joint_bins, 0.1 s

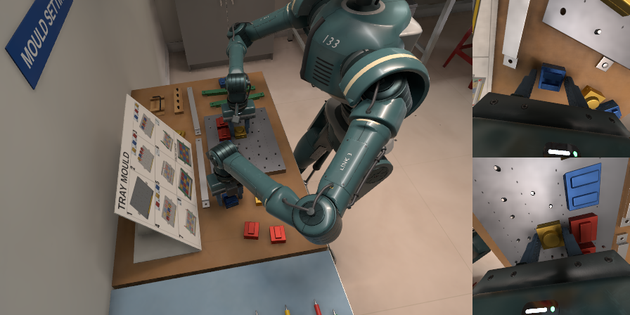R joints 58 32 -82 116 -119 93 -9, 343 -82 40, 0 0 -100, 100 1 0, 42. L joints 60 45 -82 105 -114 83 -18, 416 184 18, 0 0 -100, -98 -21 0, 56. Torso joints 431. Base. Camera 426 718 832, -5 -65 -76, -99 15 -6

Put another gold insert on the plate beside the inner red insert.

128 128 128 128 127 127 128 120 128 128 128 128 128 128 128 36 128 128 128 128
